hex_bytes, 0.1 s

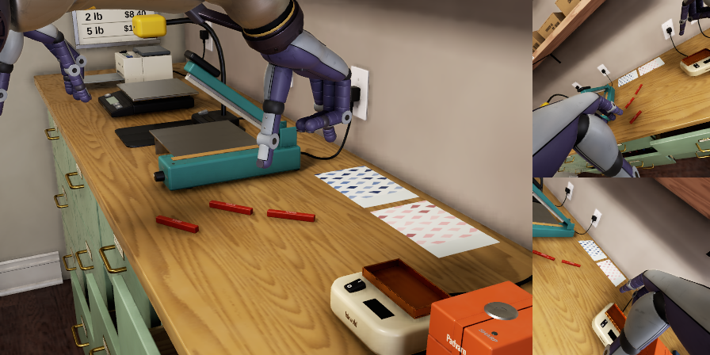R 43 238 726, 0 100 0, 73 0 69, 72, tips 17 -12 136, 28 115 137, 6 38 101, -11 35 98. L -321 217 876, 0 100 0, -73 0 -69, 106, tips 17 12 136, 28 -115 137, 5 -116 138, -18 -116 134. Camera 492, 0 36 93, 100 1 0

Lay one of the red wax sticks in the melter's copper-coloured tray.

80080080080080080051E8008008008008008008008008007FF7FD7F2800800800800800800000800800800800800800800800800800800800
